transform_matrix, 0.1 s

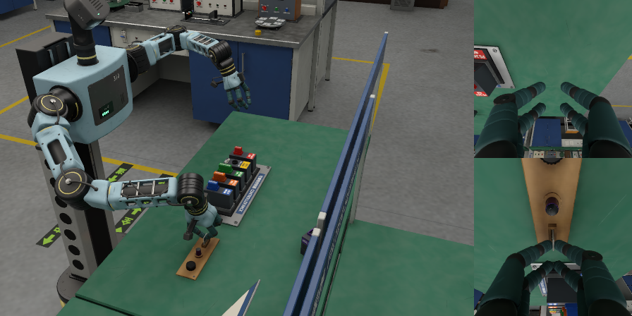R 566 -231 48, 0 38 -92, -100 -1 0, 0, tips 18 -8 131, 19 9 131, -19 8 131, -19 -7 131. L 454 361 162, 41 2 -91, -5 100 0, 21, tips 19 19 131, 19 -19 131, -19 -19 131, -19 19 131. Base. Camera 1017 -1133 939, -31 78 -54, 93 36 -1
right matrix: 0.007 -1.000 -0.004 0.566 -0.924 -0.009 0.383 -0.231 -0.383 0.001 -0.924 0.048; gripper: 0.000; thumb: 0.018 -0.008 0.131; index: 0.019 0.009 0.131; middle: -0.019 0.008 0.131; ring: -0.019 -0.007 0.131
left matrix: -0.913 -0.053 0.405 0.454 -0.049 0.999 0.021 0.361 -0.406 -0.001 -0.914 0.162; gripper: 0.021; thumb: 0.019 0.019 0.131; index: 0.019 -0.019 0.131; middle: -0.019 -0.019 0.131; ring: -0.019 0.019 0.131
base: 0.000 0.000 0.000

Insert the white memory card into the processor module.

right matrix: 0.007 -1.000 -0.004 0.566 -0.924 -0.008 0.383 -0.231 -0.383 0.001 -0.924 0.048; thumb: 0.018 0.008 0.122; index: 0.019 -0.016 0.116; middle: -0.019 -0.016 0.116; ring: -0.019 0.017 0.116
left matrix: -0.913 -0.053 0.405 0.454 -0.048 0.999 0.021 0.361 -0.406 0.000 -0.914 0.161; thumb: 0.019 0.018 0.131; ring: -0.019 0.019 0.132
